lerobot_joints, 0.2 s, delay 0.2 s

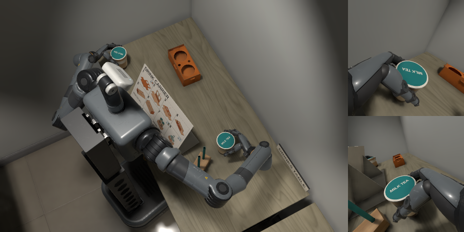R joints 22 83 -43 90 151 -70 -41, 412 -307 98, -54 60 -60, 73 68 2, 96, tips 17 -13 122, 29 106 123, 6 106 125, -18 107 121. L joints -48 9 37 133 73 -47 22, 307 471 101, 59 -53 -62, -67 -74 0, 96, tips 17 12 122, 29 -105 124, 6 -107 125, -18 -107 121. Torso joints 699. Base. Camera -148 -685 1792, 24 35 -90, 77 -64 -4
{"right_j1.pos": 21.5, "right_j2.pos": 82.9, "right_j3.pos": -43.1, "right_j4.pos": 89.6, "right_j5.pos": 151.4, "right_j6.pos": -70.1, "right_j7.pos": -40.7, "right_grip.pos": 100, "right_thumb_x.pos": 16.7, "right_thumb_y.pos": -12.7, "right_thumb_z.pos": 121.9, "right_index_x.pos": 29.1, "right_index_y.pos": 106.3, "right_index_z.pos": 123.3, "right_middle_x.pos": 5.6, "right_middle_y.pos": 106.5, "right_middle_z.pos": 124.9, "right_ring_x.pos": -17.9, "right_ring_y.pos": 106.6, "right_ring_z.pos": 121.2, "left_j1.pos": -47.8, "left_j2.pos": 9.5, "left_j3.pos": 37.5, "left_j4.pos": 132.6, "left_j5.pos": 73.1, "left_j6.pos": -47.0, "left_j7.pos": 22.4, "left_grip.pos": 100, "left_thumb_x.pos": 16.9, "left_thumb_y.pos": 12.4, "left_thumb_z.pos": 122.0, "left_index_x.pos": 28.9, "left_index_y.pos": -104.8, "left_index_z.pos": 123.9, "left_middle_x.pos": 5.6, "left_middle_y.pos": -106.9, "left_middle_z.pos": 124.9, "left_ring_x.pos": -18.0, "left_ring_y.pos": -107.0, "left_ring_z.pos": 120.8, "t1.pos": 699.1, "forward.pos": 0.0, "left.pos": 0.0, "turn_left.pos": 0.0}

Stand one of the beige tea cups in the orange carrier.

{"right_j1.pos": 21.5, "right_j2.pos": 82.9, "right_j3.pos": -43.1, "right_j4.pos": 89.6, "right_j5.pos": 151.4, "right_j6.pos": -70.1, "right_j7.pos": -40.7, "right_grip.pos": 93, "right_thumb_x.pos": 16.8, "right_thumb_y.pos": -3.5, "right_thumb_z.pos": 124.0, "right_index_x.pos": 29.1, "right_index_y.pos": 101.4, "right_index_z.pos": 125.3, "right_middle_x.pos": 5.6, "right_middle_y.pos": 97.3, "right_middle_z.pos": 124.9, "right_ring_x.pos": -16.9, "right_ring_y.pos": 97.3, "right_ring_z.pos": 121.2, "left_j1.pos": -47.8, "left_j2.pos": 9.5, "left_j3.pos": 37.5, "left_j4.pos": 132.5, "left_j5.pos": 73.1, "left_j6.pos": -46.9, "left_j7.pos": 22.2, "left_grip.pos": 94, "left_thumb_x.pos": 16.9, "left_thumb_y.pos": 2.9, "left_thumb_z.pos": 124.0, "left_index_x.pos": 29.0, "left_index_y.pos": -106.4, "left_index_z.pos": 123.9, "left_middle_x.pos": 5.6, "left_middle_y.pos": -97.2, "left_middle_z.pos": 124.9, "left_ring_x.pos": -17.0, "left_ring_y.pos": -96.6, "left_ring_z.pos": 120.9, "t1.pos": 699.0, "forward.pos": 0.0, "left.pos": 0.0, "turn_left.pos": 0.0}
